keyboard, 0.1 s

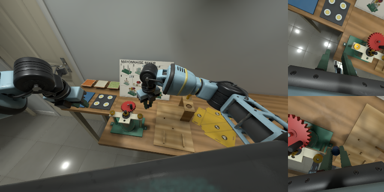R 23 424 358, 1 100 0, 89 -1 46, 20. L -282 331 284, -1 94 34, 100 0 2, 32. Base. Head -8 44. Camera 583, 0 69 72, 100 0 0

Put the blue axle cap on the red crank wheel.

R> a20 r12 w3 q2 x10
